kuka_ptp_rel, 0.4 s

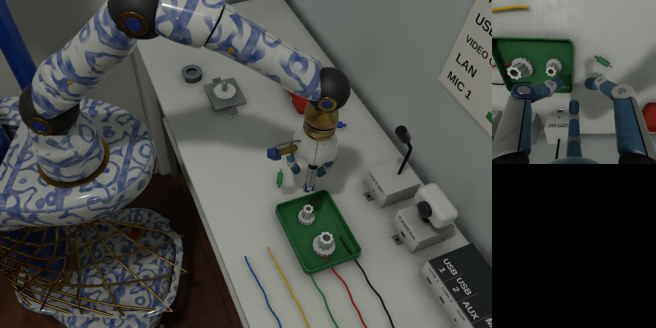R joints 4 36 -2 83 2 62 -91, 585 -42 99, -1 1 -100, 8 100 1, 40, tips 0 -28 147, 24 14 146, -24 14 147. Torso joints 463. Base. Camera 471 -611 888, -2 60 -80, 100 6 2

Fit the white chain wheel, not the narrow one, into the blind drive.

PTP_REL {A1 7.27, A2 8.04, A3 -2.12, A4 -13.42, A5 1.69, A6 5.47, A7 -9.17}
GRIP(39.9)
